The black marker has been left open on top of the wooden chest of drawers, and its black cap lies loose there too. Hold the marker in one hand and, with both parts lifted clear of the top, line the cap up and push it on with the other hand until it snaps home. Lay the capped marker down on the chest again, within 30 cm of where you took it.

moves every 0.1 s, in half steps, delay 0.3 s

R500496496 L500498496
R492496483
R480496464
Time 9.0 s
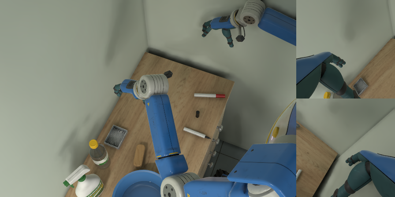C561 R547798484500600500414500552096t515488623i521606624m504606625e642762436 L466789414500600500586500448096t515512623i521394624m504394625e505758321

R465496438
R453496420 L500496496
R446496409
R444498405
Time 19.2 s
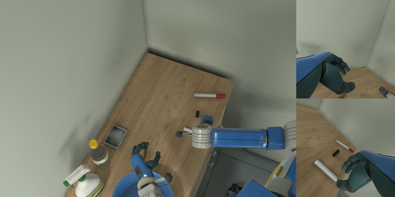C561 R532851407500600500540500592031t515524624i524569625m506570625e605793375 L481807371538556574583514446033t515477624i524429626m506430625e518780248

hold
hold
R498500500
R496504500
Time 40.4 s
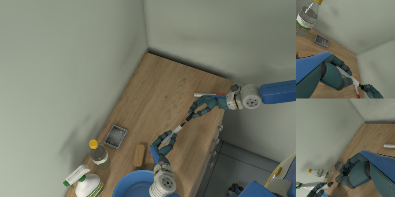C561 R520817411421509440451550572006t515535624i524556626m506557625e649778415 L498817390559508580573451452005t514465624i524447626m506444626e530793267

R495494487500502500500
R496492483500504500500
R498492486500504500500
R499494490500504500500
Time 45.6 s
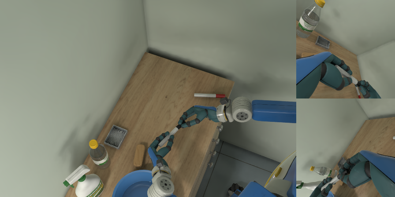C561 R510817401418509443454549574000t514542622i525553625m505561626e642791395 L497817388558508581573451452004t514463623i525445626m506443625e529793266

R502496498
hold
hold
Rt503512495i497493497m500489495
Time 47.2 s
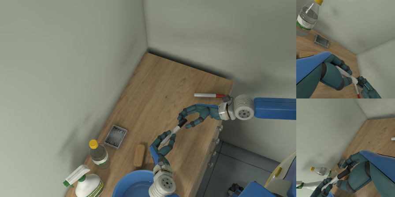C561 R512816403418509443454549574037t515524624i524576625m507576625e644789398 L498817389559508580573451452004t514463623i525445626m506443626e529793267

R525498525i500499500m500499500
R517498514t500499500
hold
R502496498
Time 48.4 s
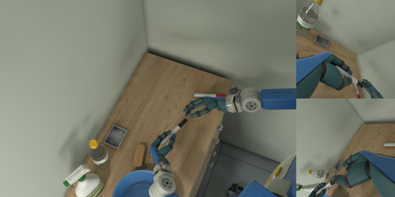C561 R519816410418509443454550574041t552542619i526601623m506595630e650784406 L498817389559508580573451452004t514463623i525445626m506443626e529793267

Rt488519485i500506493
Rt494506495i500503497m500508492
R496498496t497503498m500507494
R479502490502506498500i500501499
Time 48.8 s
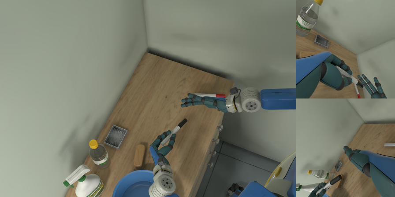C561 R519816410418509443454550574027t559602575i526641599m505646609e650784406 L498817389559508580573451452004t514463623i525445626m506443626e529793267

R457506485504514496500t498501500m500502498
R446508480505520494500t499500502
R442506477505522493500
R442506475505520493500
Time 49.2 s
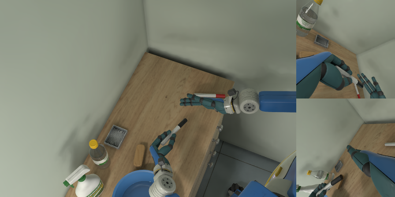C561 R514817408416511447458549576028t556605573i527643597m505653603e645790397 L498817390559508580573451452004t514463623i525445626m506443626e529793267

R447504472503514494500
R457500469
R469498474502502500500
R484496484t500500499
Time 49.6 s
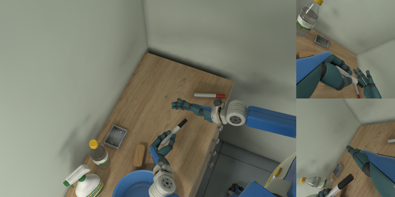C561 R502819403411516458470549582030t556603575i527643597m505653602e631797375 L498817389559508580573451452004t514463623i525445626m506443626e529793267

R497496494t499501500
Rt500501500
Rt498501500
Rt501500500
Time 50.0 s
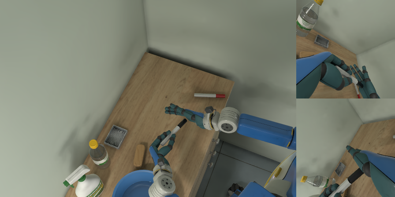C561 R497819400410516459471548583030t557603574i527643597m505653602e626798371 L498817389559508580573451452004t514463623i525445626m506443626e529793267

Rt499500500
R500496498t499500500
R499496494
R495496491t500500501
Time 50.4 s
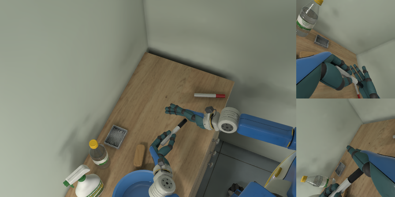C561 R497819400410516459471548583029t557604574i527643597m505653602e626798371 L498817389559508580573451452004t514463623i525445626m506443626e529793267

R495496489e492500497
R493496491t500501500e492500497
R495496491e493500495
R495496491t500500499e493500493
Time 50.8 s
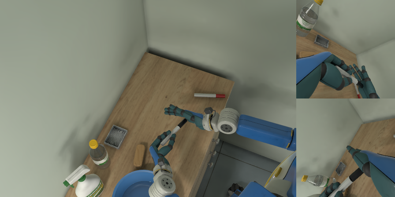C561 R496819398410516459471548583029t556604575i527643597m505653602e625798370 L498817389559508580573451452004t514463623i525445626m506443626e529793267

R495496489t501500500e493500493
R493496489t500499500e491500493
R491496489t500500501e489500491
R504496500t499500500 L504496500
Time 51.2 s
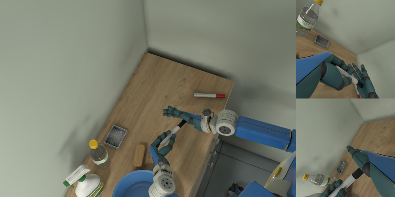C561 R495819397410516459471548583029t556604574i527643597m505653602e624798368 L498817389559508580573451452004t514463623i525445626m506443626e529793267

hold
hold
R502498500 Li496511496m499512494
hold
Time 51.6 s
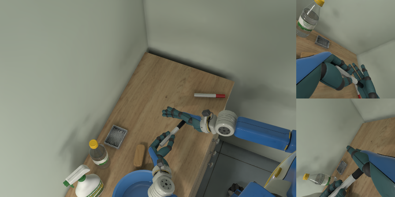C561 R495819397410516459471548583029t555604574i527643597m505653602e624798369 L497817389559508580573451452004t514463623i525445626m506443626e529793266

hold
R498496496 Lt503484494i497511496m500510495
R497496494498502500500
R497494494 L504498500t503483494
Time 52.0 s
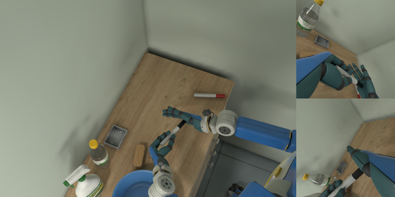C561 R495819397410516459471548583029t555604574i527643597m505653602e624798368 L497817389559508580573451452004t514463623i524445626m505443625e529793266

Lt503481493i497512495m500511495
R498492496
R498492496e499500508
hold
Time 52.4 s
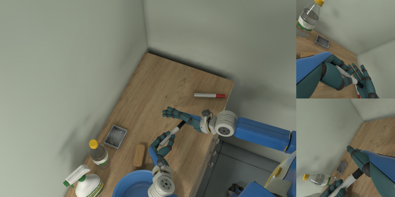C561 R494819396410516460472549583029t555604574i527643597m505653602e623798367 L497817388559508581573451452005t514464624i524445626m505443625e529793266

hold
hold
hold
R497496492
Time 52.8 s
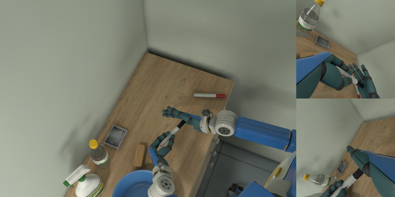C561 R494818397410516459472549583029t555604574i527643597m505653602e624798369 L497817388559508581573451452005t514464624i524445626m506443625e529793266

R493494489
R491494487
R490494485
R490494485
R488494483
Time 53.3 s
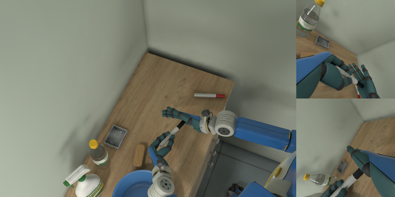C561 R494818396410516459472549583029t555604574i527643597m505653602e624798369 L497817388559508581573451452004t514464624i524445626m506443625e529793266

R486494480
R486494480
R484492478
R484492478e483498488
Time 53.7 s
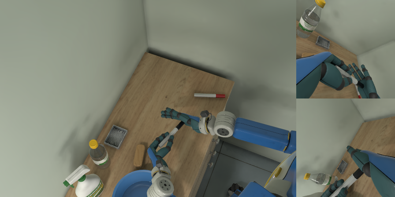C561 R493818395410516459471549583029t555604574i527643597m505653602e623798368 L496817388558508581573451452004t514463623i524445626m506443625e529793266

R484492478
hold
hold
R486492478
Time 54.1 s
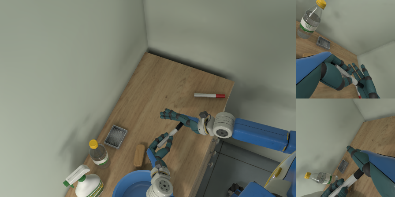C561 R492818394410517459471549582029t555604574i527643597m505653602e622798369 L495817387558508581573451452004t514463623i524445626m506443625e529793265

R483492476
R481492474
R479490473e478500479
Re480500482
hold
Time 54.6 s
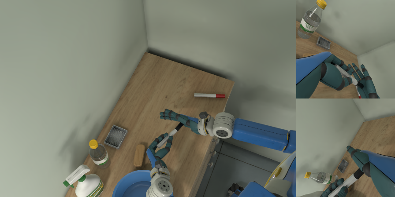C561 R492818394410517459471549582029t555604574i527643597m505653602e622798368 L495817387558508581573451453004t514463623i524445626m506444625e529793265

hold
R481490474
R479490471e477498475
R477490469e478498479
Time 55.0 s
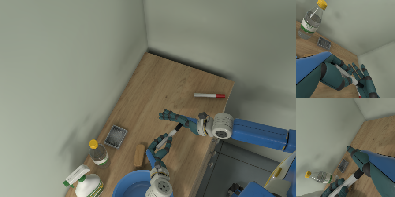C561 R491818393411517458471549582029t555604574i527643597m505653602e622798370 L495817387558509581573451453004t514463623i524445626m506444625e529793265

R484494478e484498484
R488494483
hold
hold
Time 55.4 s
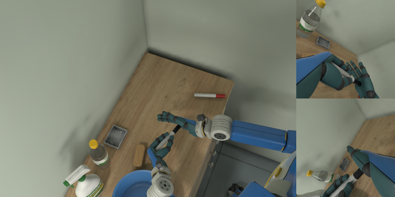C561 R489818391410516459471549582029t555604574i527643597m505653602e621798370 L496817387558508581573451452004t515464624i524445626m506444625e529793266

R488492481
R484492478
R483492476
R483490476e482500482
hold
